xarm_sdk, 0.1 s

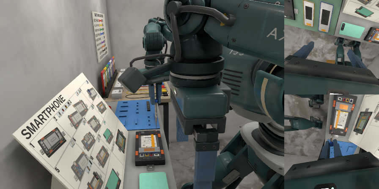R 325 -97 976, -1 0 -100, 93 38 -1, 13. L 300 315 1051, 0 0 -100, 0 -100 0, 110. Base. Camera 368 562 1248, 1 -94 -35, -100 1 -5
right.set_servo_cartesian([324.7, -97.4, 976.1, -179.6, -0.1, 112.3])
right.set_gripper_position(98)
left.set_servo_cartesian([300.4, 315.3, 1051.3, 180.0, 0.0, 0.0])
left.set_gripper_position(850)
base.move(0.0, 0.0, 0.0)

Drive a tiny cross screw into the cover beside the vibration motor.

right.set_gripper_position(1)
left.set_servo_cartesian([300.6, 315.2, 1051.0, 180.0, 0.0, 0.0])
